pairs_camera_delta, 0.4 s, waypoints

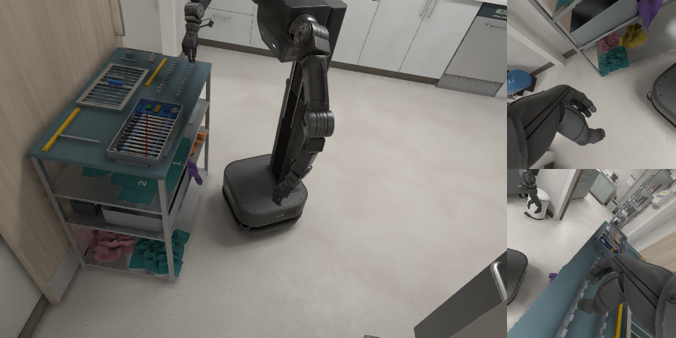R -278 -515 1632, -8 66 74, -14 73 -67, 33, tips 12 16 105, 20 62 105, 6 62 105, -9 34 56, -18 33 50. L 127 130 1586, 12 61 78, 92 -37 15, 30, tips 13 -18 105, 18 -61 105, 3 -60 105, -10 -61 102, -23 -62 92. Base. Camera 1807, 11 -69 -72

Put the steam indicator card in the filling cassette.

R: position x=-9 y=-5 z=+1 rotation rx=-0.2 ry=+1.4 rz=+1.4 grip=-4 thumb thumb_x=+0 thumb_y=+4 thumb_z=+0 index index_x=+0 index_y=-4 index_z=+0 middle middle_x=+0 middle_y=-3 middle_z=+0 ring ring_x=+0 ring_y=+0 ring_z=+0 little little_x=+0 little_y=+0 little_z=+0 | L: position x=+0 y=+0 z=+0 rotation rx=-0.1 ry=+0.0 rz=+0.0 grip=-1 thumb thumb_x=+0 thumb_y=+0 thumb_z=-1 index index_x=+0 index_y=+1 index_z=+0 ring ring_x=+0 ring_y=+0 ring_z=+0 little little_x=+0 little_y=+0 little_z=+0
